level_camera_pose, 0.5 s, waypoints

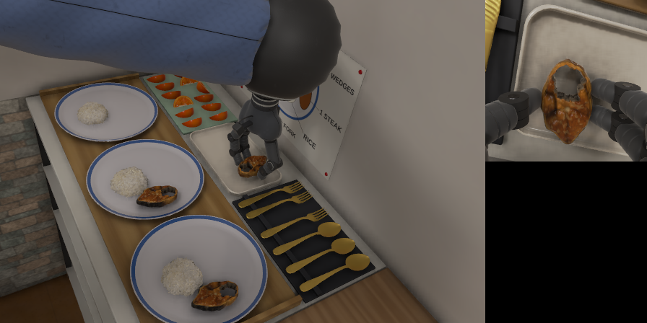R 115 735 829, -1 100 0, -66 0 75, 47, tips 0 -35 176, 15 33 178, -15 35 178. Base. Camera 771, 8 66 75, 99 -12 0
R529684457499600500434500575047t500500500i500500500m500500500 B500500500

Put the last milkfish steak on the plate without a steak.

R529679457499600500434500575031t500510498i500492498m500491498
